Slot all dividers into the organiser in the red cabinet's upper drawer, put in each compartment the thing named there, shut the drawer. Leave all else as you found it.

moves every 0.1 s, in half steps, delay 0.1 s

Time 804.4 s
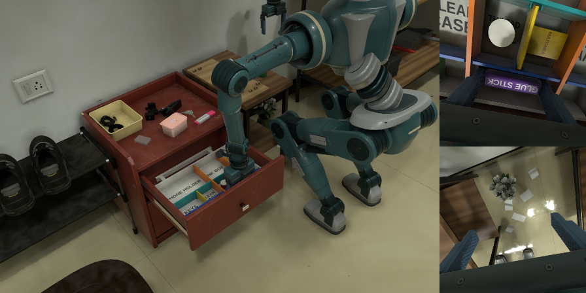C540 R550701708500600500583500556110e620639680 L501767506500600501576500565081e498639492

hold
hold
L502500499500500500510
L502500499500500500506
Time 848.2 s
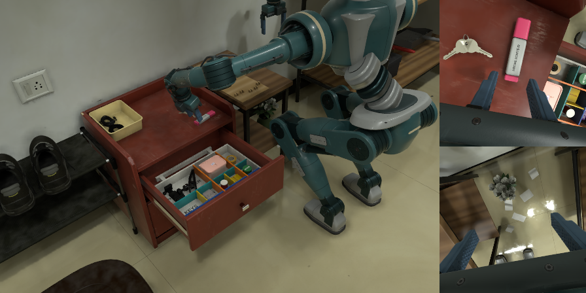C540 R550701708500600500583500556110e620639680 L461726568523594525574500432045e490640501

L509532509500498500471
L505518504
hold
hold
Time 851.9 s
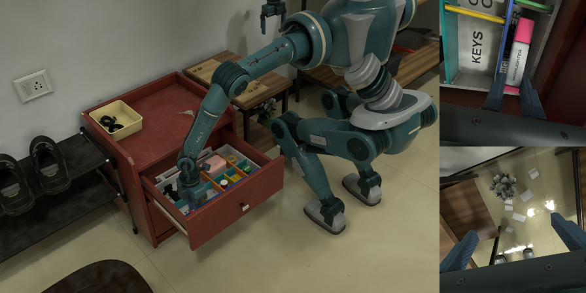C540 R550701708500600500583500556110e620639680 L462759474502599488565490425024e498640491

L499504498
hold
hold
L500500500500500500510
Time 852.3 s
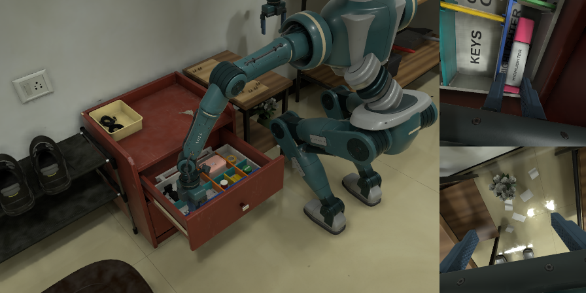C540 R550701708500600500583500556110e620639680 L462760474502599488565490424024e496641493

L500500500500500500506
hold
hold
L503496501
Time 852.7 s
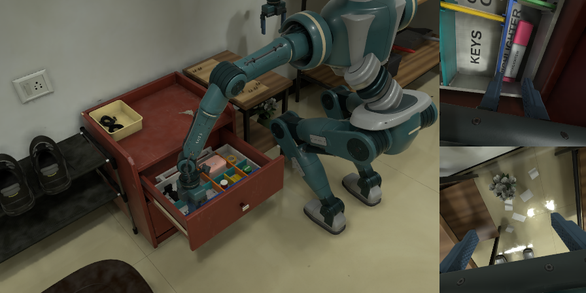C540 R550701708500600500583500556110e620639680 L462760474502599488565490424030e496641493

L503472501
L503444501
L502420499
L499410507500496500519
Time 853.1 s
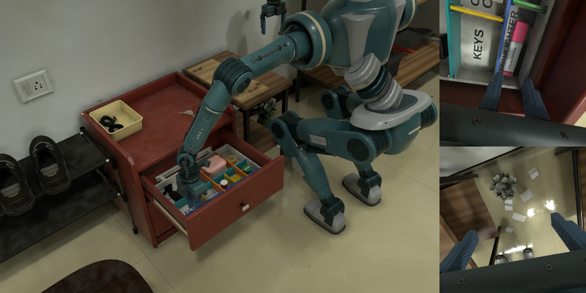C540 R550701708500600500583500556110e620639680 L462752474502599488565490424030e500636489

L496420536501482502500
L494440569502468504500
L494464599503454505500
L493482615504446507500
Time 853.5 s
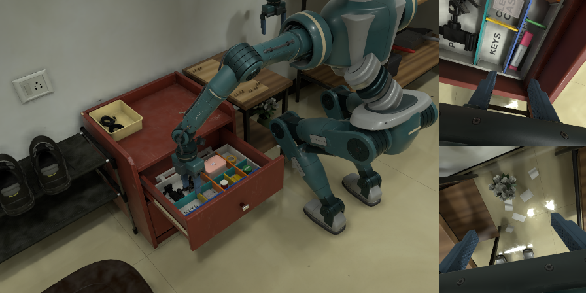C540 R550701708500600500583500556110e620639680 L461736484501599488576491436049e507624485

L493490622506442506500
L494492624505440504500
L492492625505440504500
L493490622505440504500
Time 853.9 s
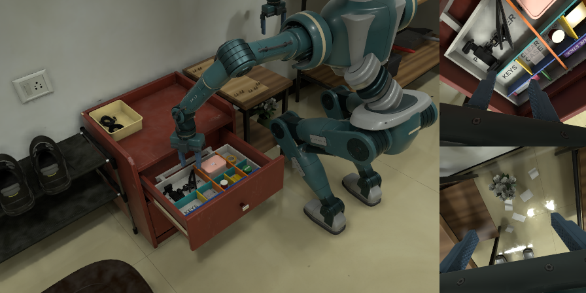C540 R550701708500600500583500556110e620639680 L459733510501600491596497473049e503623489

L492490620505440504500
L492490620503440505500
L491490623503440505500
L491490623505442504500
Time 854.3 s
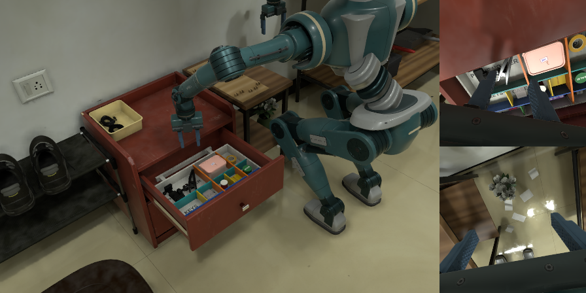C540 R550701708500600500583500556110e620639680 L457731536500600494599501517049e497629494

L491490623504442503500
L491490623504440503500
L492490620504440503500
L491488618504442503500
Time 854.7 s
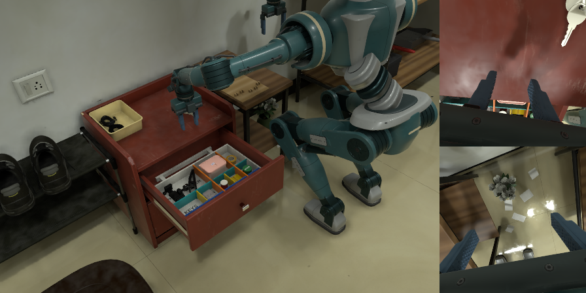C540 R550701708500600500583500556110e620639680 L455729559500600496585502553049e489642503

L492490613505446502500e473548569
L495492600505452502500e479536566
L495492575503464501500e485528556
L496496548500476500500e491520539
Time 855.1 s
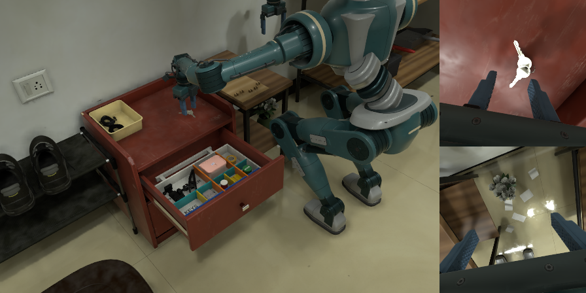C540 R550701708500600500583500556110e620639680 L453726585500600500555500584049e483652518

L497498524500488500500e496506518
hold
hold
hold
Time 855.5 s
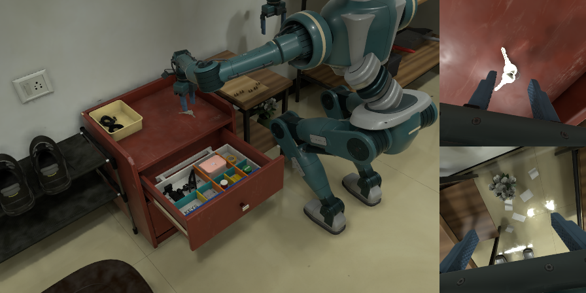C540 R550701708500600500583500556110e620639680 L452726590500600500548500588049e481655523

L499518498
L498534496501500502500
L499538498
L499532498500500500460
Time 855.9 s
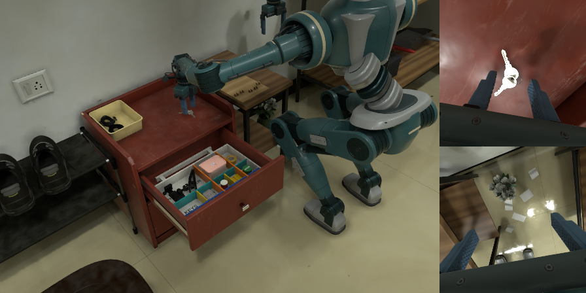C540 R550701708500600500583500556110e620639680 L452730589500600500548500588049e482656523

L500520500500500500460
L499510498500500500460
L499510498500500500462
hold
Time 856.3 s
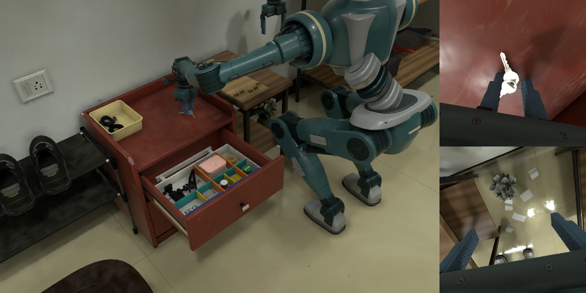C540 R551700708500600500583500556110e620639680 L452733589500600500548500588026e482657524

hold
L502504499
L502480499
L502454495500498500500
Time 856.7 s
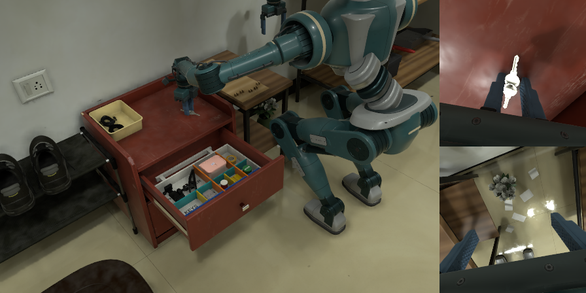C540 R550701708500600500583500556110e620639680 L452732589500600500548500588024e482657524

L500438466500492500500
L501446434499484498500
L501474400500476500500
L503504378500472500500
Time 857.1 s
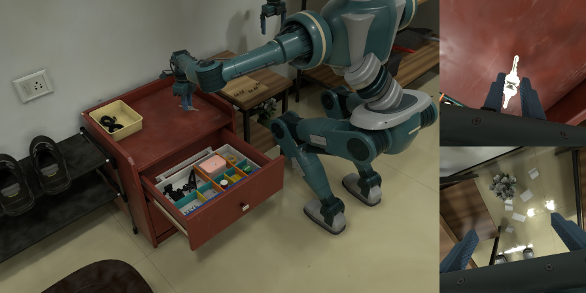C540 R550701708500600500583500556110e620639680 L452721580499600500540500592024e483651516

L505518370501470497500
L504518371502470499500
L504522371500470500500
L504526371500470500500e538450457
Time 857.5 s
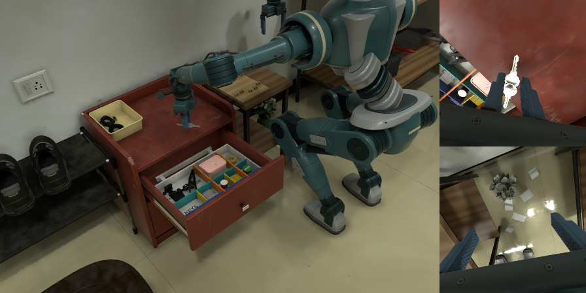C540 R550701708500600500583500556110e620639680 L453725552499600501519499598024e491637499

L505532373499470498500
L505536377500470500500
L504544376498472501500
L503548378498474501500
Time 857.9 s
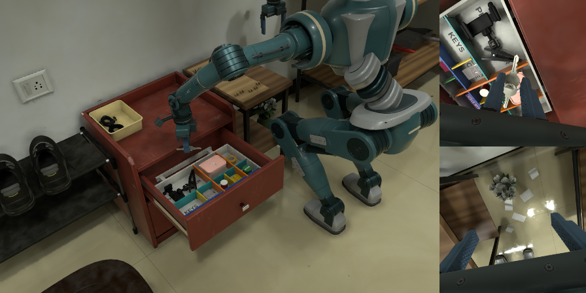C540 R550701708500600500583500556110e620639680 L455732525500600501496499600024e498627492

L504554380500472500500
L503558387500474500500
L503564396498476501500
L504566414498480501500
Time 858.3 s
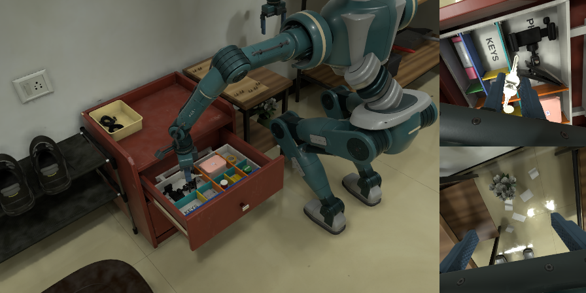C540 R550701708500600500583500556110e620639680 L455744499500600501476499597024e499628491

L500560445500488500500
L499548478500494500500
L500528496
hold
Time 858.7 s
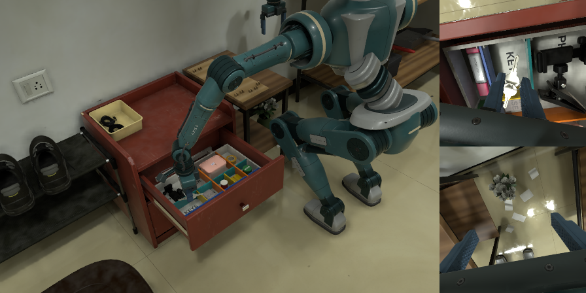C540 R550701708500600500583500556110e620639680 L456756490500600501468499595024e495637494

hold
hold
hold
L500504496500484500500
L499508494500466500500
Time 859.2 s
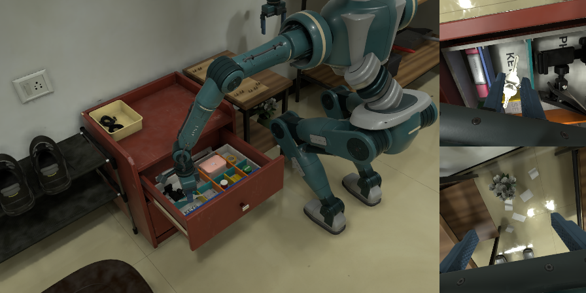C540 R550701708500600500583500556110e620639680 L456757490500600501467499594024e495638495

L498514492500452500500
L498518492500450500500
L499518494500466500500
L499514498
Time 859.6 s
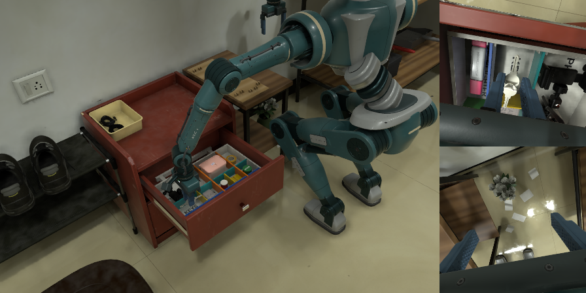C540 R550701708500600500583500556110e620639680 L455760488500600501438499578024e493640497

L500512500
L500514500
L499514498
L500514500
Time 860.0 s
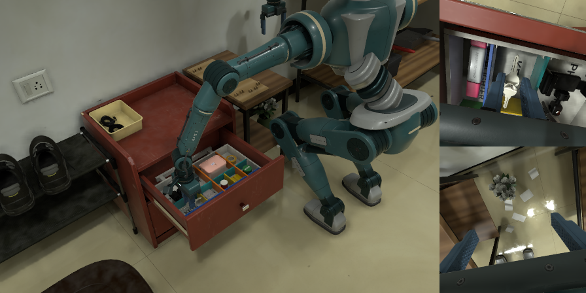C540 R550701708500600500583500556110e620639680 L455763488500600501436499577024e491643499

L498512501
L498512501
L503514501499498498500
L504518500
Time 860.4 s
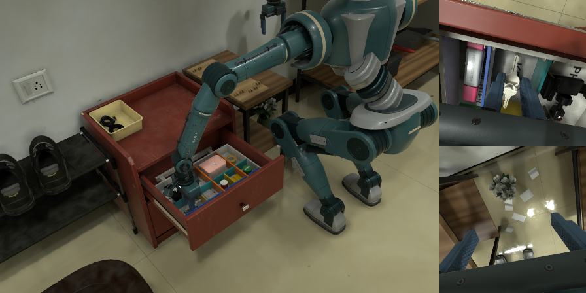C540 R550701708500600500583500556110e620639680 L455765488500600501436499577024e490646501

L504520498
L503522496
L501518497
Re498488501 L501510497e506512499
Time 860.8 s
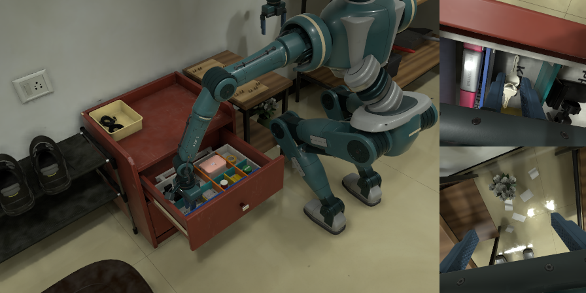C540 R550701708500600500583500556110e620641680 L456770488500600499435501576024e490650502

Le507506496
L503504496501498502500
L503506501
hold
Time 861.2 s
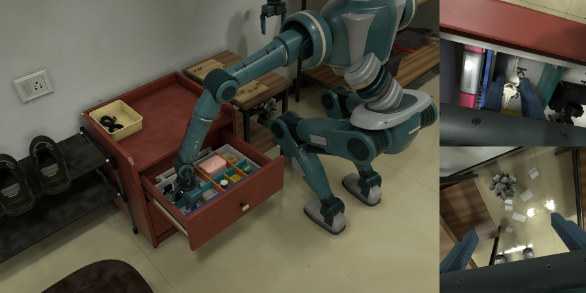C540 R550701708500600500583500556110e620639680 L456771488500600500435500576024e490651502

L498500501500500500510
L500500500500500500506
hold
hold
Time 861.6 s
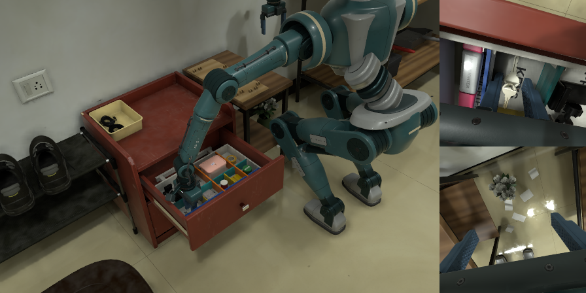C540 R550701708500600500583500556110e620639680 L455771488499600500435500576030e490651502

L499496498
L499474498
L500450500500502500500
L504430503500510500500
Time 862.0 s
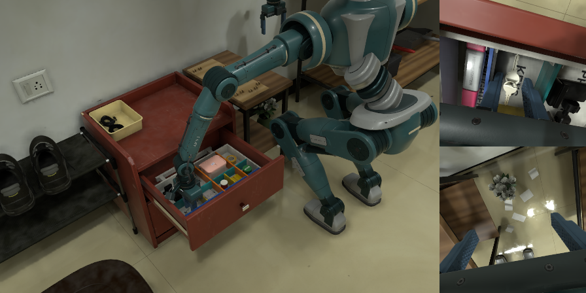C540 R550701708500600500583500556110e620639680 L455767487499600500435500576030e490649502

L512428505500522500471
L521438509500540500500
L531456511501554497500e517448484
L533464512501560497500e524458476
